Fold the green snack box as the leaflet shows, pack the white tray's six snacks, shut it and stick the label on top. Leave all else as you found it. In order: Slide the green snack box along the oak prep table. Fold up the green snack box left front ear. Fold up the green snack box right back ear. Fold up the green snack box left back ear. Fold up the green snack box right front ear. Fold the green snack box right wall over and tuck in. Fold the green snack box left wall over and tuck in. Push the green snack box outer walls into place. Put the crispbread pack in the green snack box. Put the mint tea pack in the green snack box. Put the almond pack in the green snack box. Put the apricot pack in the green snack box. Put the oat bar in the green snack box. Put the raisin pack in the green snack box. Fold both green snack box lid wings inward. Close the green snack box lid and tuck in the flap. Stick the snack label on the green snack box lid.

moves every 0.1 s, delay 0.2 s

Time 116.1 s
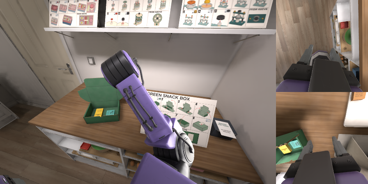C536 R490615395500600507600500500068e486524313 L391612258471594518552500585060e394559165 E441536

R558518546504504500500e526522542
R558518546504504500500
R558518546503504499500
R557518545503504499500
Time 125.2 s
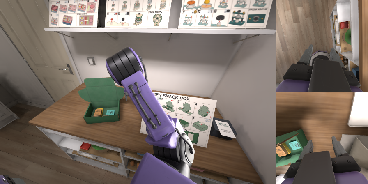C536 R490621394499600509600501500066e492522318 L391612258471594518552500585060e394559166 E441536

R555518546499504500500
R558517541499504499500
R564513529499504499500
R569509517499504500500
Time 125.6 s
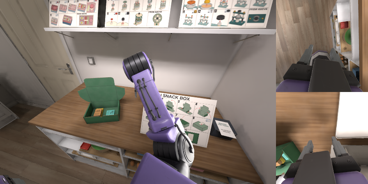C536 R506625407499600507600501496066e499528329 L391612258471594518552500585060e394559165 E441536

R572506505499503500500
R573504497499503500500
R573503493499503500500
R573502492499504500500e534503508
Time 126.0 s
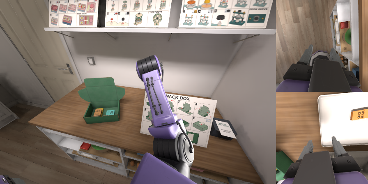C536 R528628413500600505600501492066e510533338 L391612258471594518552500585060e394559165 E441536

R574502492498504500500
R574502492498504499500
R574502492498503499500
R574503492499503499500
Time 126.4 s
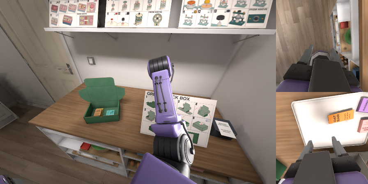C536 R555629410499600503599501488066e525534342 L391612258471594518552500585060e394559165 E441536

R574502492499503500500
R574502492499503500500
R574502492498504500500e539526506
R570503492e533530507
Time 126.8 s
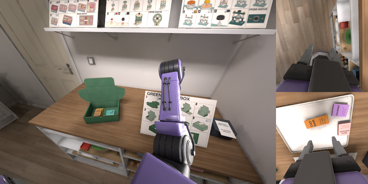C536 R577630408500600502599501485066e535537343 L391612258471594518552500585060e394559165 E441536

R550503494e521525506
R527502496499501499500
hold
hold
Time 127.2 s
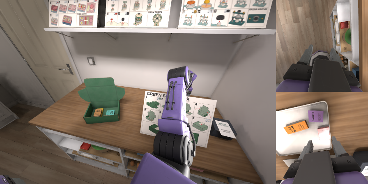C536 R598631406499600500598501482066e547547345 L391612258470594518552500585060e393559165 E441536

hold
hold
hold
R500522500
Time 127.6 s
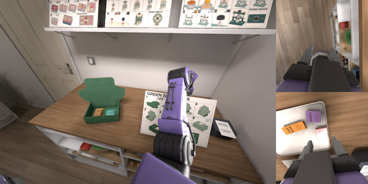C536 R598631406500600499598500481066e548548346 L391612258471594518552500585060e394559166 E441536

R500542500
R500550500
R500540501
R500523501501500500500
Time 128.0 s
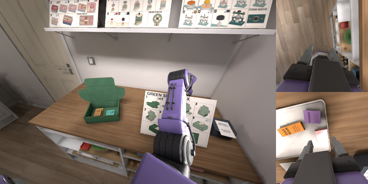C536 R598638406500600499598500481066e548550347 L391612258471594518552500585060e394559166 E441536

R500510500
hold
R500500499
hold
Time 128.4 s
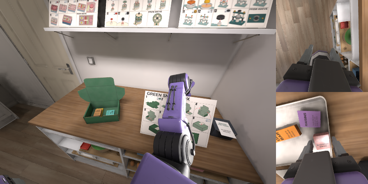C536 R598647406500600500598500481066e550555347 L391612258470594518552500585060e394559165 E441536

R500500500500500500478
hold
hold
hold
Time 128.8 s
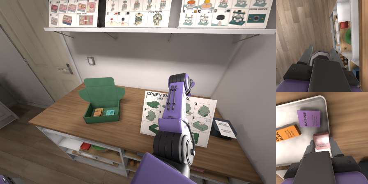C536 R598647406500600500598500481049e550555347 L391612258471594518552500585060e394559165 E441536

R499496500
R497477500
R491457500
R474450501500499500500
R455455501500498500500
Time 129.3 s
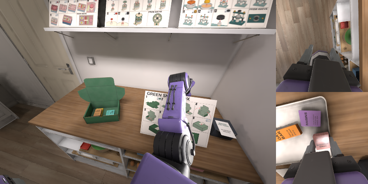C536 R598644406500600500598500481049e549554347 L391612258470594518552500585060e394559165 E441536

R440465501499497500500
R432472502499496500500
R430476502499496500500
R429477502499496500500
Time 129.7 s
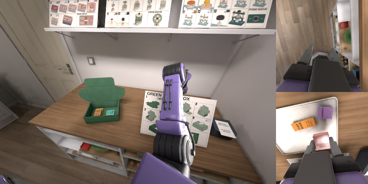C536 R584629407500600501599500483049e540542345 L391612258470594518552500585060e394559166 E441536

R429477501499496501500e457479486
R429476502499496501500
R429477502500496501500
R429477503500496500500
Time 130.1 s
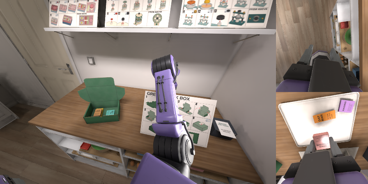C536 R562621407501600500599499488049e526533341 L391612258470594518552500585060e394559166 E441536

R429477502500496500500
R429477501499496500500
R429480497499496501500
R429484492500496501500e468492480
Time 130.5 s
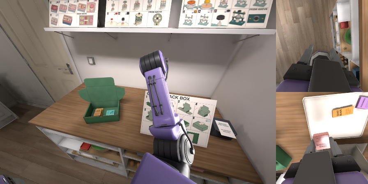C536 R539614408501600500600499492049e514528335 L391612258470594518552500585060e394559165 E441536

R430491484500496501500e466492476
R432497476500496500500e465492473
R434503469499496500500e467493470
R435506465499496500500e468494468
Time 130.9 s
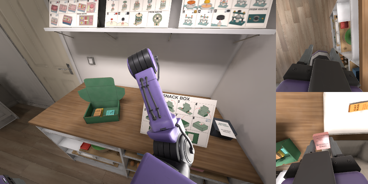C536 R516609405500600500600500497049e503525328 L391612258470594518552500585060e394559165 E441536

R436508464499496501500e470496468
R437510464500496501500
R436511468500496501500
R434512471500496500500
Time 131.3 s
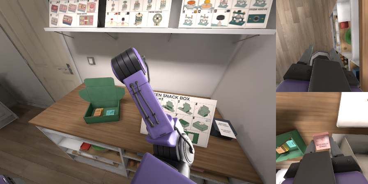C536 R494611394500600500600500501049e492523318 L391612258471594518552500585060e394559166 E441536

R432514477499496500500
R430515482499496500500
R430516485500496501500e475519493
R429516487500496501500e475522494
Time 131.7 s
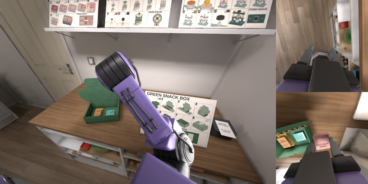C536 R473615385501600500600499506049e484524310 L391612258470594518552500585060e394559166 E441536

R429517488500496501500
R433516488500496501500
R452512492
R474506495
